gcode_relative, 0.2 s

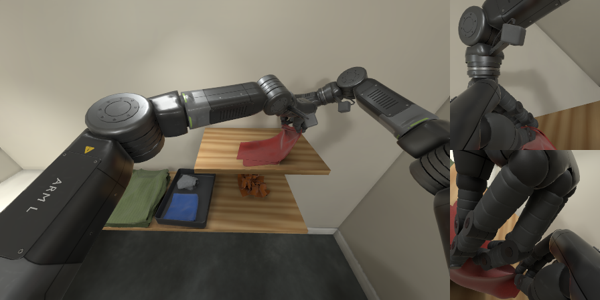R 638 -250 448, 31 18 -94, 27 93 26, 0, tips 17 45 123, 21 58 126, 4 53 125, -13 49 121, -28 51 109. L 539 -259 469, 33 -28 -90, -40 82 -40, 0, tips 14 -40 125, 24 -50 125, 4 -51 126, -12 -47 122, -27 -49 110. Base. Head 0 35. Camera 81 -4 707, 81 0 -58, 0 -100 0

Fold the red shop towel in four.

T1 G91 G1 X-0.4 Y-2.3 Z-3.2 A-0.4 B0.0 C0.3 S0.0
T2 G91 G1 X0.5 Y-2.5 Z-2.1
